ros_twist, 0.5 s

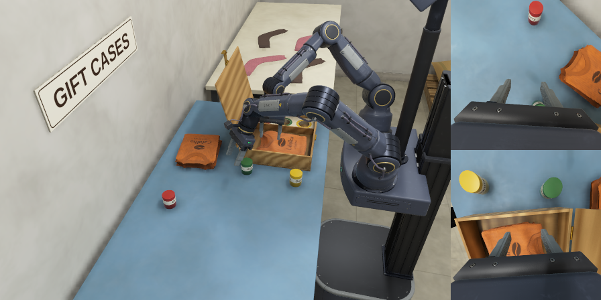R 483 -1 137, 3 7 -100, 100 0 3, 63. L 594 200 155, 33 25 -91, 63 -78 2, 63. Base. Camera 276 1348 1113, 23 -76 -61, -97 -26 -5

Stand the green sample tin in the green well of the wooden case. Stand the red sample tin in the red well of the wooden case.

right_twist: {linear: {x: 0.058, y: 0.070, z: -0.019}, angular: {x: -0.04, y: 0.03, z: 0.00}}
right_gripper: {position: 0.068}
left_twist: {linear: {x: 0.133, y: 0.108, z: -0.030}, angular: {x: 0.12, y: -0.22, z: -0.32}}
left_gripper: {position: 0.067}
cmd_vel: {linear: {x: 0.000, y: 0.000}, angular: {z: 0.000}}
